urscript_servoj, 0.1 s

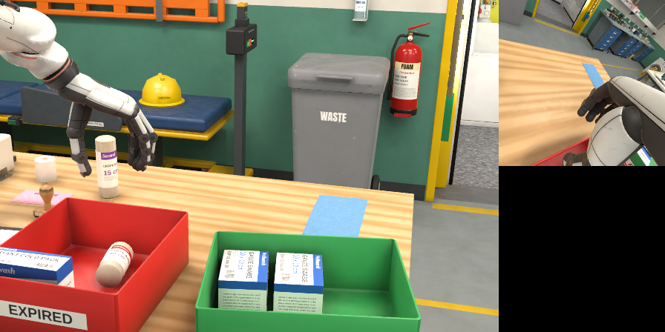R joints -88 10 101 -51 54 51, 164 609 188, 2 2 -100, 73 68 2, 76, tips 21 18 176, 30 115 178, 6 116 178, -18 116 172, -39 118 156. Torso joints 501. Camera 721 -496 615, -23 91 -34, 97 25 2
servoj([-1.5361, 0.1680, 1.7617, -0.8964, 0.9434, 0.8922])
rq_move(114)
set_thumb([0.021, 0.018, 0.176])
set_index([0.030, 0.115, 0.178])
set_middle([0.006, 0.116, 0.178])
set_ring([-0.018, 0.116, 0.172])
set_little([-0.039, 0.118, 0.156])
set_torso([0.501])

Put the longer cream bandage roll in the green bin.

servoj([-1.5477, 0.2359, 1.6766, -0.8013, 0.8416, 0.7659])
rq_move(113)
set_thumb([0.022, 0.018, 0.176])
set_index([0.030, 0.114, 0.178])
set_little([-0.039, 0.118, 0.155])
